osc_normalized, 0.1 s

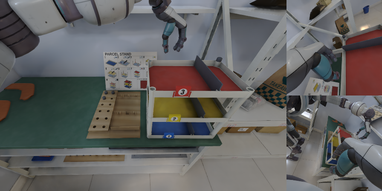R 402 -527 402, 0 0 -100, 34 94 0, 33, tips 21 31 153, 29 85 155, 6 85 154. L 775 -152 400, 1 -1 -100, -43 90 -1, 43, tips 22 -26 153, 34 -90 155, 9 -89 155. Base. Head -1 42. Camera 215 -1 592, 74 -1 -67, -2 -100 0

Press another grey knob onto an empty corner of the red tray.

[0.000, 0.000, 0.000, 0.000, 0.000, 0.000, 0.44, 0.000, 0.000, 0.000, 0.000, 0.000, 0.000, 0.000, 0.000, 0.000, 0.012, 0.146, -0.023, 0.009, -0.012, 0.027, 0.28, 0.000, 0.000, 0.000, 0.000, 0.000, 0.000, 0.000, 0.000, 0.000, 0.000, 0.000, 0.000, 0.000, 0.000]
